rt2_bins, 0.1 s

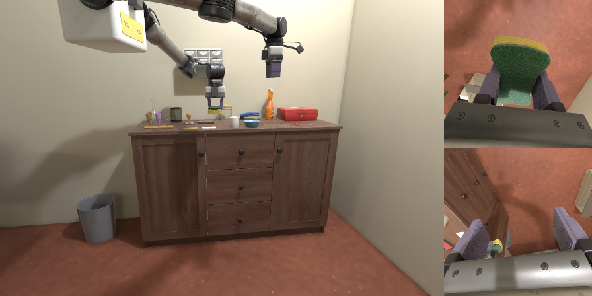R 627 54 1097, 0 0 -100, 0 -100 0, 94. L 383 225 946, 0 0 -100, 100 -4 0, 46. Base. Camera 436 -947 1067, -2 96 -27, 100 2 0

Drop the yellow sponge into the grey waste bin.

0 128 128 128 128 128 128 0 128 128 128 128 128 128 137 103 124 126
